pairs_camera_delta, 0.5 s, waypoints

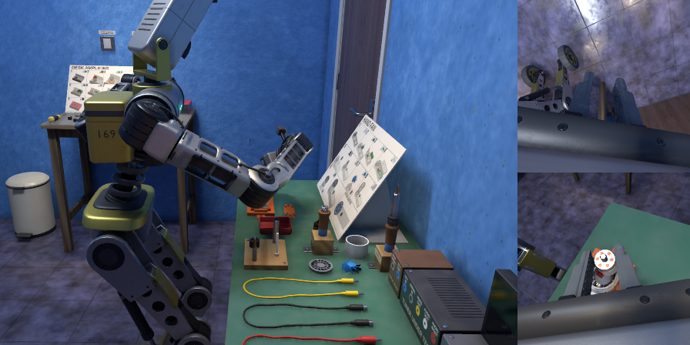R 18 -6 1456, -51 35 79, 78 -19 59, 28. L -495 -150 1753, -2 94 33, 58 -26 77, 27. Base. Camera 570, 2 -94 -33

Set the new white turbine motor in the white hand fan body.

R: position x=-9 y=+15 z=-7 rotation rx=+0.2 ry=-7.0 rz=-2.5 grip=-4 | L: position x=+0 y=+0 z=+0 | base forward=+0 left=+0 turn_left=+0.0
